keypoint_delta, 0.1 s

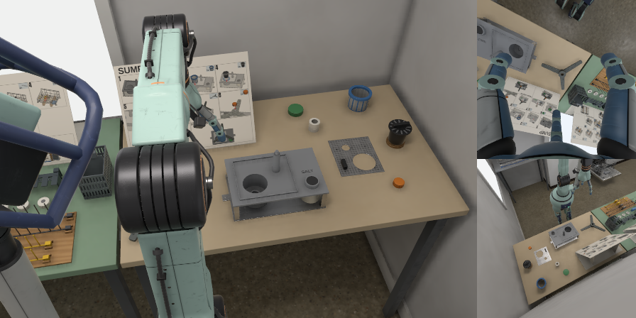R -134 671 676, 0 100 0, -100 0 -7, 142, tips 0 -82 147, 71 41 147, -71 41 147. Base. Camera 1066, -2 74 68, 100 2 0

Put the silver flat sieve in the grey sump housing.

R501500500499500500499500501 B509478503
